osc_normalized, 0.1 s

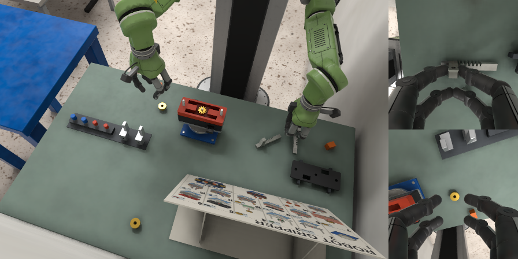R 459 -196 950, 0 1 -100, -26 -97 -1, 32, tips 18 -24 146, 18 24 147, -18 24 147, -18 -24 147. L 402 253 835, 0 -1 -100, 100 8 0, 8, tips 18 12 146, 18 -13 146, -18 -5 143, -18 6 143. Base. Camera 899 77 1603, -46 -15 -88, -30 95 -1

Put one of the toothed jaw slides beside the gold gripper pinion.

[0.000, 0.000, 0.000, 0.000, 0.000, 0.000, 0.50, 0.000, 0.000, 0.000, 0.000, 0.000, 0.000, 0.000, 0.000, 0.000, 0.000, 0.000, 0.000, 0.000, 0.000, 0.000, 0.000, 0.000, 0.000, 1.00, 0.000, 0.011, 0.003, 0.000, -0.016, 0.010, 0.000, -0.017, 0.008, 0.000, 0.017, 0.008, 0.000, 0.000, 0.000]
